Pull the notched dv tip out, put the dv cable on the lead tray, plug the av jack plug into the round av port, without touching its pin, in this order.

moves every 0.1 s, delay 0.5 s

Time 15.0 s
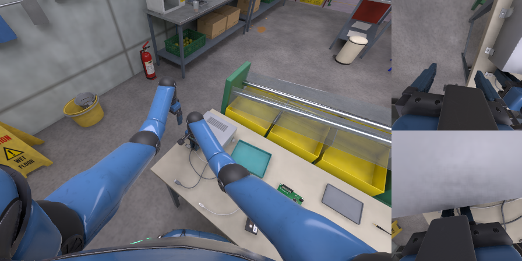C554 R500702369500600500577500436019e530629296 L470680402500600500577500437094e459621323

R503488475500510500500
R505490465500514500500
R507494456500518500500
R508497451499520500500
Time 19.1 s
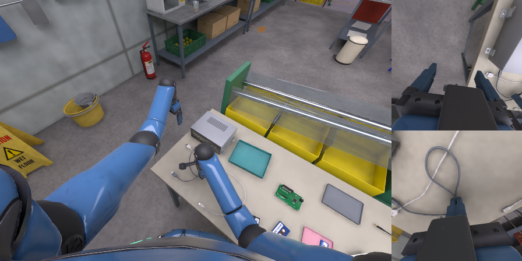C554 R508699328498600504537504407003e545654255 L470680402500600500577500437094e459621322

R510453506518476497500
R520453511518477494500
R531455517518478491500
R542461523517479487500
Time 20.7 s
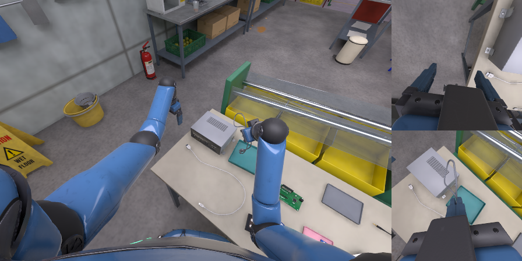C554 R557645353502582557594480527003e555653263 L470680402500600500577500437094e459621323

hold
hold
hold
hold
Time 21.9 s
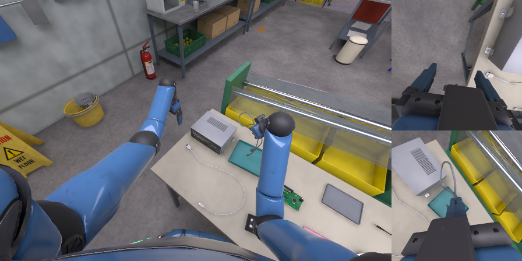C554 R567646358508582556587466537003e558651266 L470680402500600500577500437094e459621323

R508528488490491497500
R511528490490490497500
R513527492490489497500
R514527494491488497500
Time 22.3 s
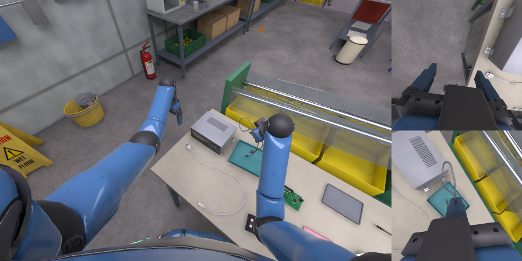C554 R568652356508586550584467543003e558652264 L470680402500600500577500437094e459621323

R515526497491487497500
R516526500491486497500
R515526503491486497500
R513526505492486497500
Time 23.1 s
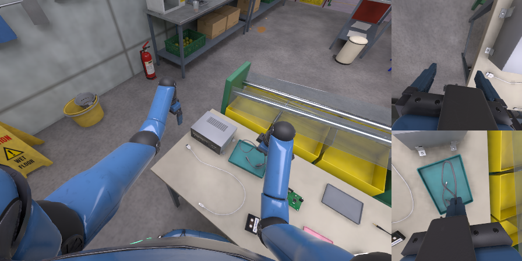C554 R578676349503597525561478576003e561652263 L470680402500600500577500437094e459621323

R498519506494487500500
R495517504495487500500
R494515503496489500500
R494512502497491500500
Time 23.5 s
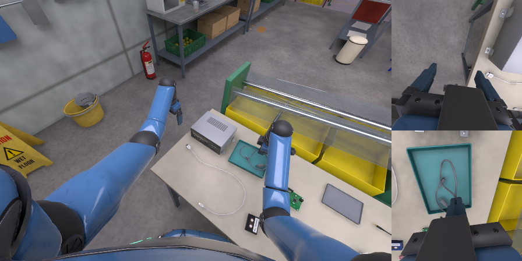C554 R583688352502599513542487590003e563650269 L470680402500600500577500437094e459621323

R495508501498493500500
R496505501499496500500
R498502501
R499500500
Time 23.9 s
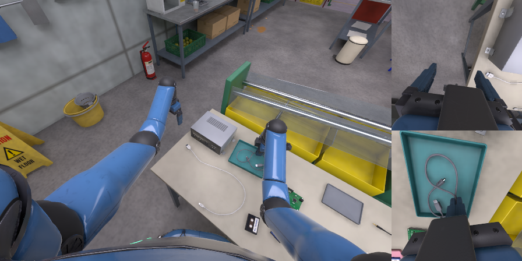C554 R582697355500600504523496597003e564647275 L470680402500600500577500437094e459621323

hold
hold
hold
hold
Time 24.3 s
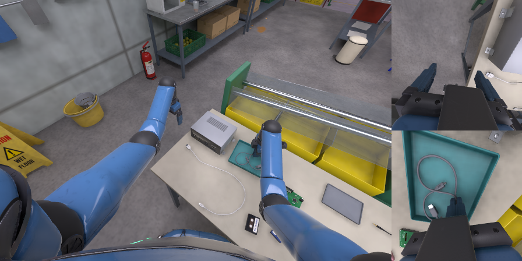C554 R580701356500600500512500599003e564646277 L470680402500600500577500437094e459621323

hold
hold
R499500500
R498500501
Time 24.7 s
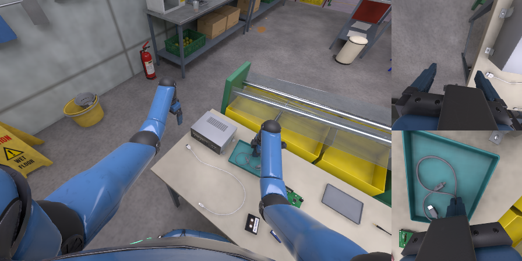C554 R580701356500600501512499599003e564646277 L470680402500600500577500437094e459621323

R495500503
R493500504
R493501504
R493501504
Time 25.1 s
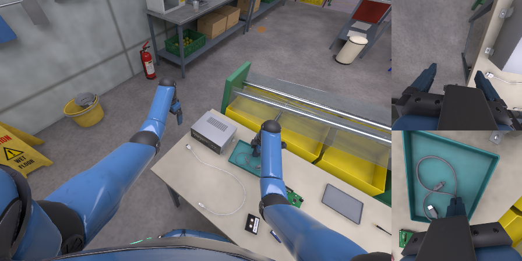C554 R580701356500600501512499599003e564646277 L470680402500600500577500437094e459621323

R495500503
R497500501
hold
R499500500
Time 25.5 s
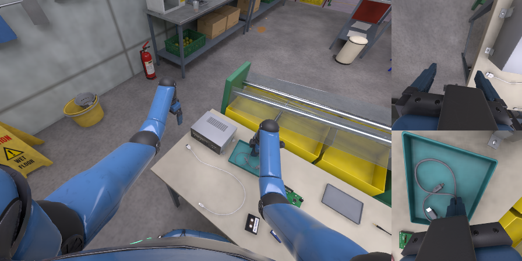C554 R578701357500600500512499599003e563646278 L470680402500600500577500437094e459621323

hold
hold
hold
R500499500500499500539
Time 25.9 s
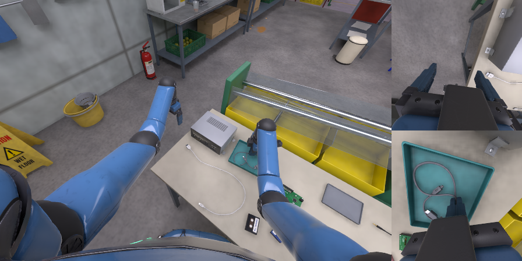C554 R576702358500600501512499599003e563645279 L470680402500600500577500437094e459621323

hold
R500500499500500500500
R500500499
hold
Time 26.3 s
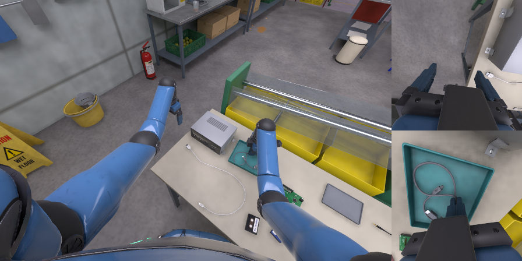C554 R576702359500600501512499599003e562645279 L470680402500600500577500437094e459621323

hold
hold
hold
hold
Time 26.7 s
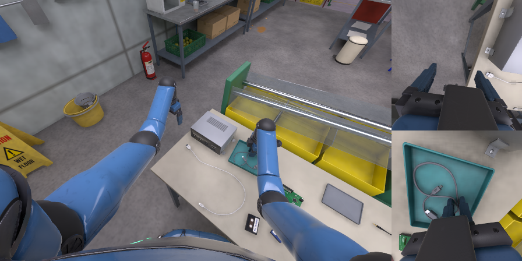C554 R576702358500600500511499599031e562645279 L470680402500600500577500437094e459621323

R500499500
R500497500
R500491500
R500484500
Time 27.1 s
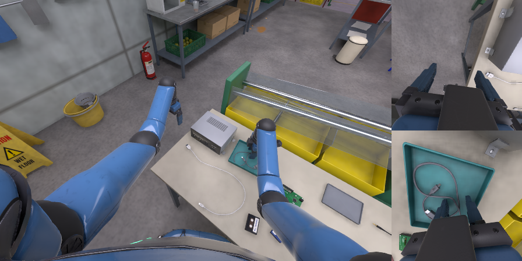C554 R576702358500600500511499599042e562645279 L470680402500600500577500437094e459621323

R501476500
R502471498
R507470494500501500500
R514474489500502500500
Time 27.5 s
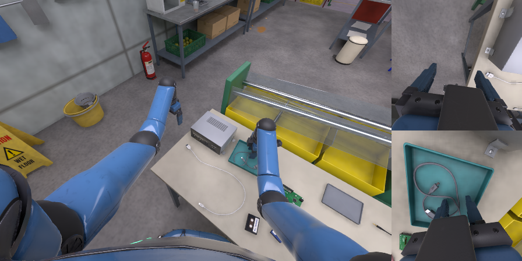C554 R576701358500600500511500599042e562645279 L470680402500600500577500437094e459621323

R525481482499504500500
R535487474499505500500
R543493469500506500500
R547496466501506500500
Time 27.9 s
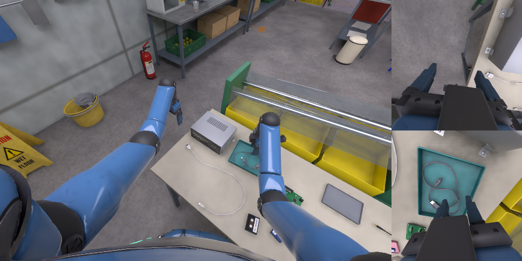C554 R577688357500600501512499599042e563645279 L470680402500600500577500437094e459621323

R549498464502506499500
R549499464502507498500
R549500464501507499500
R549500464500506499500
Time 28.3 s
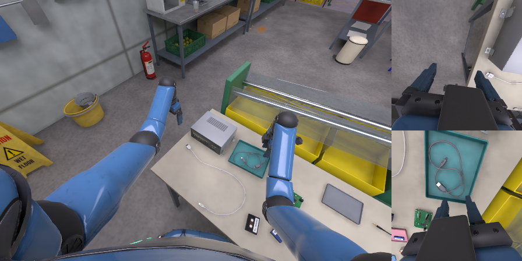C554 R589682349500600501518499598042e566646276 L470680402500600500577500437094e459621323

R550501464499506499500
R550502464498507500500
R549503464498507501500
R548503463498507501500
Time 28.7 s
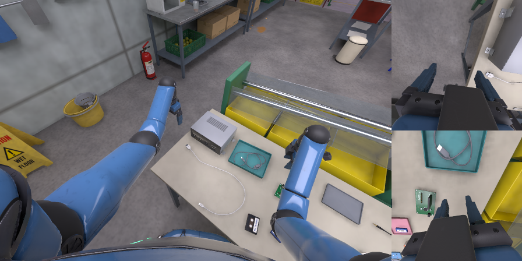C554 R610682333501600504528496596042e572650266 L470680402500600500577500437094e459621323

R549504463498507501500
R549505464499507500500
R549506465499507499500
R549507464499506499500
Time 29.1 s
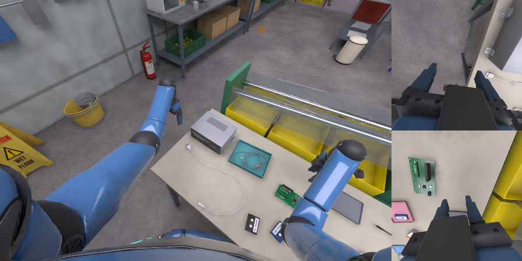C554 R632682317501600502537497593042e578650261 L470680402500600500577500437094e459621323

R550507465500506499500
R549508465500507499500
R549509465500507499500
R548510465500506499500
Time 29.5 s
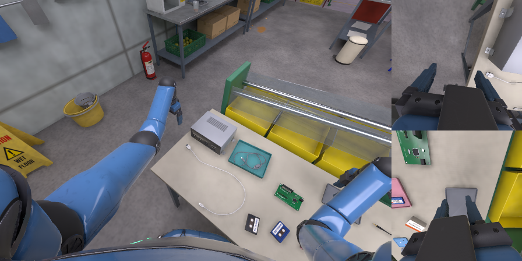C554 R653684301500600501547500588042e588648258 L470680402500600500577500437094e459621323

R543509469500505499500
R537508474500505499500
R527506482500504499500
R516503489
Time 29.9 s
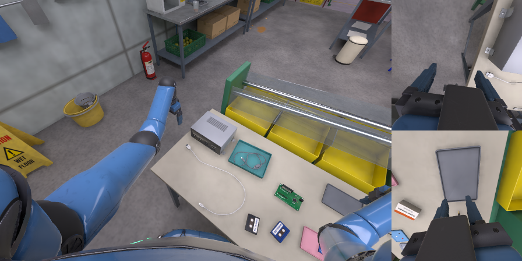C554 R674688285500600500556500583042e600643255 L470680402500600500577500437094e459621323

R508501496500501499500
hold
hold
hold
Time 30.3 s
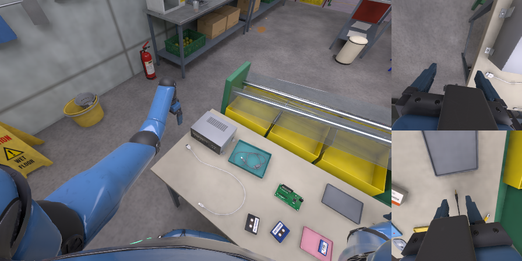C554 R692692272500600501562500578042e613634251 L470680402500600500577500437094e459621323

hold
hold
hold
R500499500
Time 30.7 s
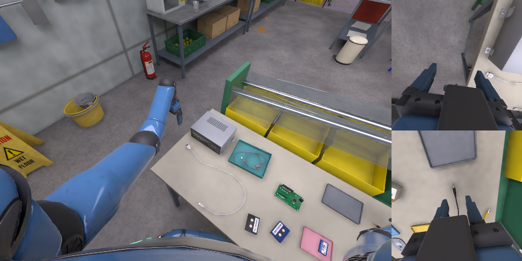C554 R695693270500600501563499578042e617631250 L470680402500600500577500437094e459621323

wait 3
R500502500
R499506500499500501500
R498510500499501501500
R497513499
R497515499500501500500
R498515499
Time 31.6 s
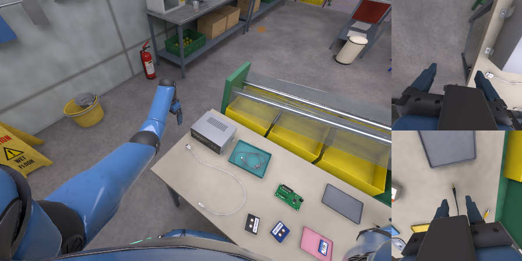C554 R695693270501600501563499578042e617631250 L470680402500600500577500437094e459621323

R499513500
R500510500500500500460
R500506500500500500460
R500504499500500500460
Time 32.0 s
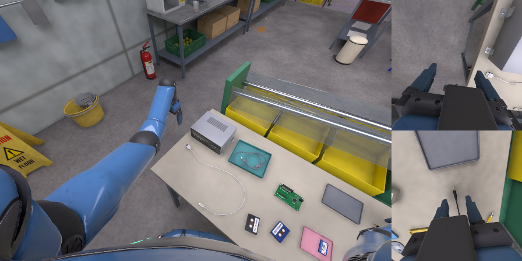C554 R694698270500600500564500577042e617631251 L470680402500600500577500437094e459621323

hold
R499501499500500500467
hold
hold
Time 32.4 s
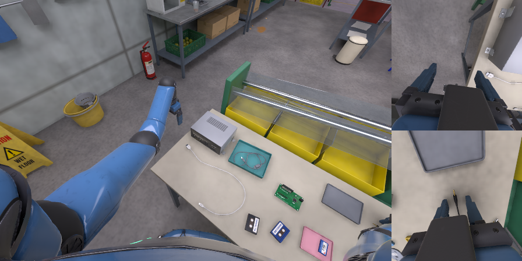C554 R694703270499600500564501577042e618630251 L470680402500600500577500437094e459621323

hold
hold
hold
hold
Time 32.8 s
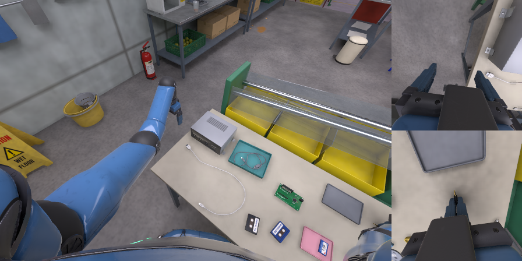C554 R694704270500600500564500577007e618630251 L470680402500600500577500437094e459621323

hold
R499497500
R499491500
R501481500500501499500
R502471500500502498500
R504460500502505494500
R507451500504509490500
R511443500508514486500
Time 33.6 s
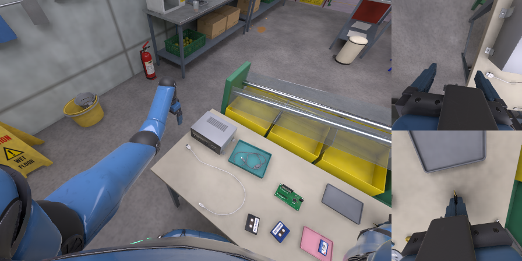C554 R693702270500600500564500577006e617631251 L470680402500600500577500437094e459621323

R515437501511517482500
R516434501516518481500
R517432502521517483500
R517433501526516486500
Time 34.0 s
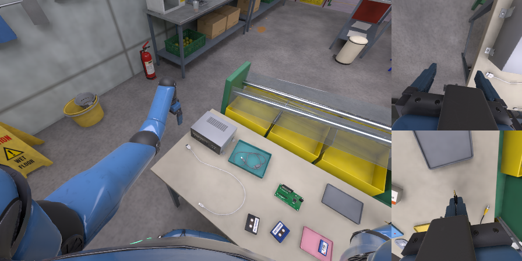C554 R695688270507600502568494573006e614633250 L470680402500600500577500437094e459621323

R517434502530514490500
R517435502532511495500
R516435501533509501500
R515436501533507507500
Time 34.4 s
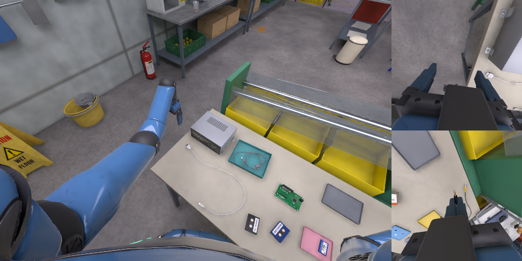C554 R701661270535593516578462550006e609638247 L470680402500600500577500437094e459621323

R514436501532505512500
R514435501530504516500
R514435501528503518500
R514434501526503518500
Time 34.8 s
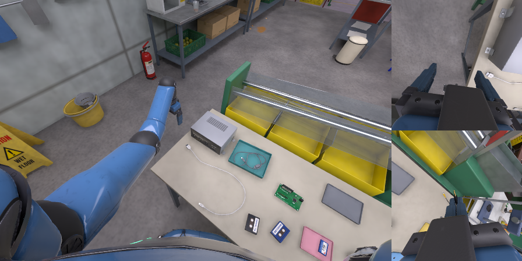C554 R708632271551574544579440511006e613636241 L470680402500600500577500437094e459621323

R515433501523504517500
R515432501520507514500
R515431501518510510500
R515431501516513505500
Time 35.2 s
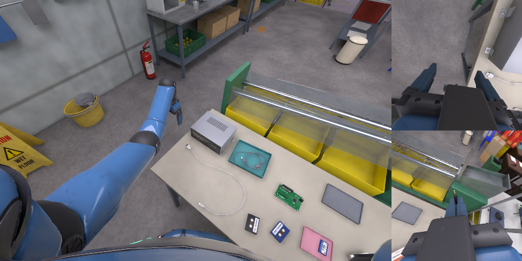C554 R715604272542556571589459479006e626623233 L470680402500600500577500437094e459621323

R513431501513515500500
R505434502511517497500
R496438502509518495500
R481444504507517495500
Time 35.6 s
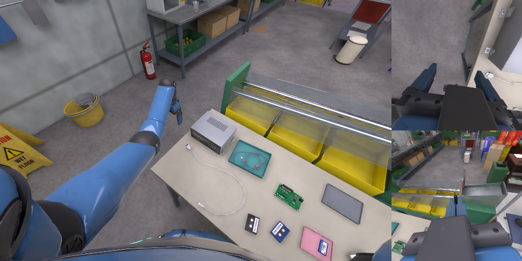C554 R721574272538538584592491463006e637605228 L470680402500600500577500437094e459621323

R466450506505514496500
R453461509503509497500
R444472510502503498500
R438483511501495499500
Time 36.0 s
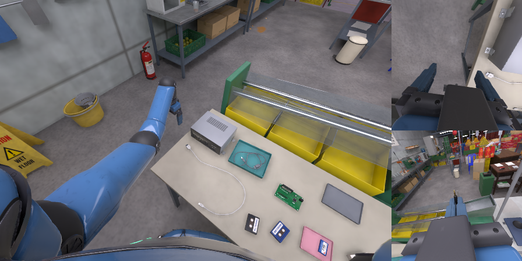C554 R725545273557523579581500442006e641594229 L470680402500600500577500437094e459621323

R434492512500488500500
R432498512499482501500
R430501512499476501500
R429501512499472500500
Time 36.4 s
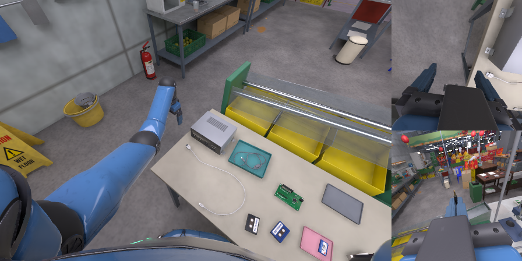C554 R709525276571514569569500428006e642593234 L470680402500600500577500437094e459621323

R428501513499470499500
R428501513498469497500
R428500512498469495500
R428500512498471491500
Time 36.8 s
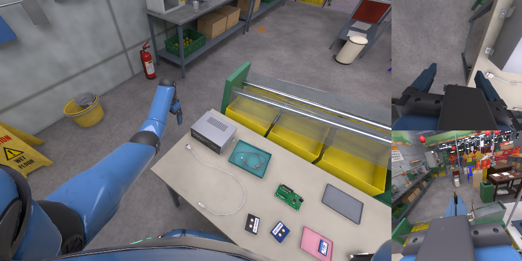C554 R676521282553513584584500446006e642594233 L470680402500600500577500437094e459621323

R428501512499473487500
R429503511500474486500
R431506510501474486500
R433512510502472488500
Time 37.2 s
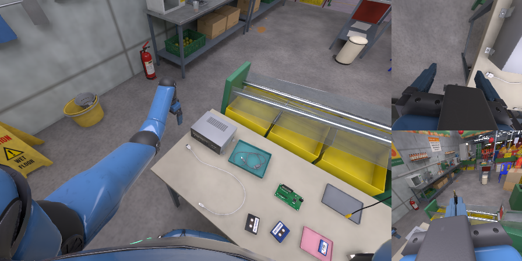C554 R644521288514513598599495487006e642593230 L470680402500600500577500437094e459621323

R436519510502470491500
R439526510501469494500
R443531510499469498500
R447533511495470503500
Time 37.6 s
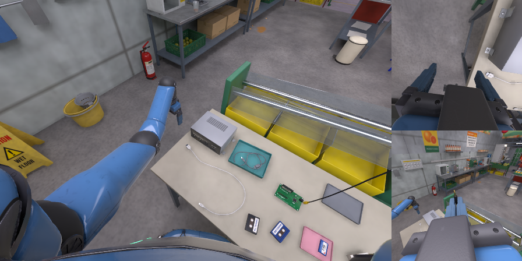C554 R617523293484515598596478519006e642593234 L470680402500600500577500437094e459621323

R453533512489472507500
R459533514483475511500
R463534517479478512500
R465535519477483511500
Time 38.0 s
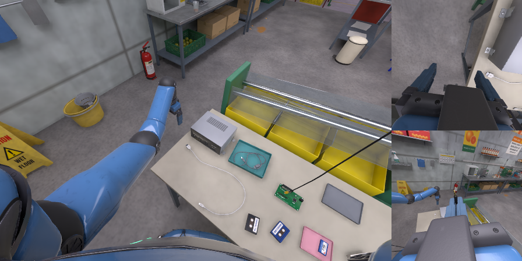C554 R590532297446517582576467556006e639599249 L470680402500600500577500437094e459621323

R466537521477489509500
R465540524480495505500
R463542526483500501500
R461543527485505498500
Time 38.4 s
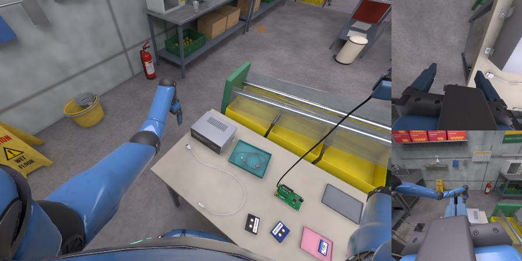C554 R570547304416519550549490586006e623614272 L470680402500600500577500437094e459621323

R461544527487508496500
R462545528488511494500
R462545528488513493500
R462544528488514492500
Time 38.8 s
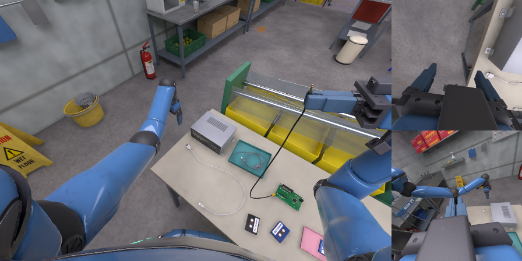C554 R552566315407522530535526590006e595631284 L470680402500600500577500437094e459621323

R463544529488516491500
R463545530487520491500
R464545529486523492500
R467545527486525493500
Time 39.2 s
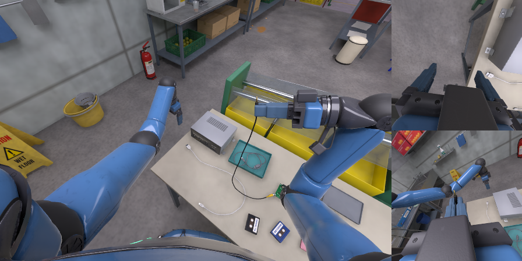C554 R537584326413533536547539579006e580639283 L470680402500600500577500437094e459621323

R472546524485527495500
R481548519484529497500
R489551514483529498500
R497553509481527499500
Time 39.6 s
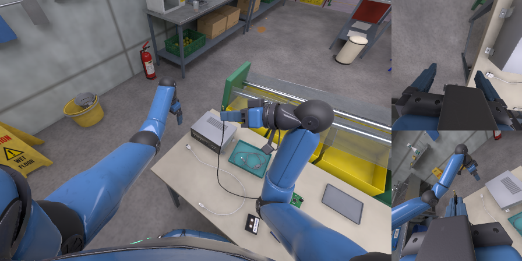C554 R520604339428551547569546555006e561646279 L470680402500600500577500437094e459621323

R503555505479524499500
R505558503478519498500
R504559503478514496500
R503560502478511493500
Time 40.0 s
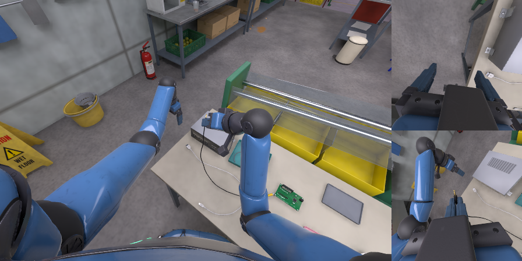C554 R509625348453569556586550511006e548649271 L470680402500600500577500437094e459621323

R503560502479509491500
R504556502481508490500
R506550503483507490500
R507543505486506491500
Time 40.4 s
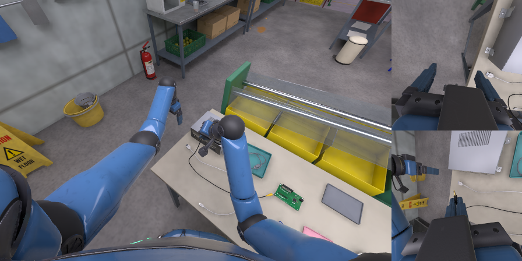C554 R509651350471586543584544468006e545651266 L470680402500600500577500437094e459621323

R507536507489506493500
R507528508493505495500
R507521507496504497500
R505514505
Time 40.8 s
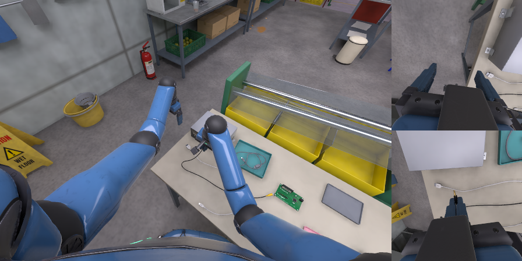C554 R510677351488598516582519446006e543649270 L470680402500600500577500437094e459621323

R503508503499501499500
hold
R500500501
R500500500
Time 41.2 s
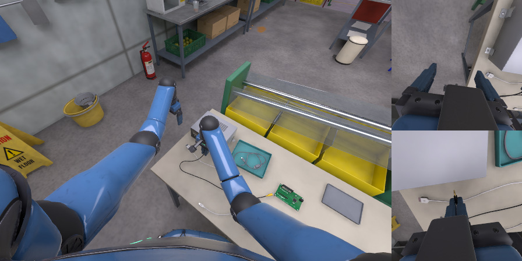C554 R514692354499600501579502438006e540645278 L470680402500600500577500437094e459621323

hold
hold
hold
hold
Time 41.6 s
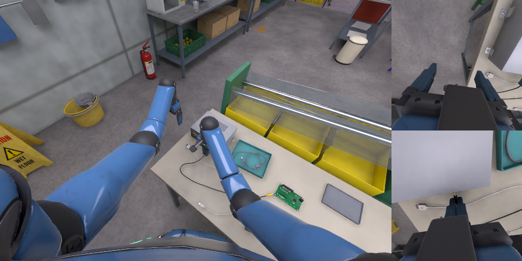C554 R515695356500600500577500437006e540644280 L470680402500600500577500437094e459621323

R499499499
hold
R500500499
hold
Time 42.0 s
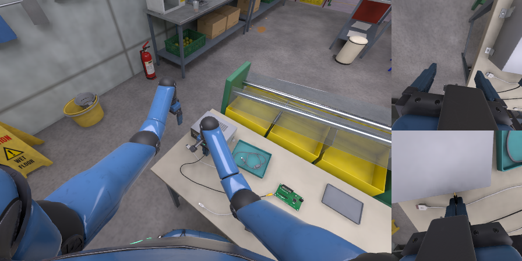C554 R515695356500600500578500437006e540644280 L470680402500600500577500437094e459621323

hold
hold
hold
hold
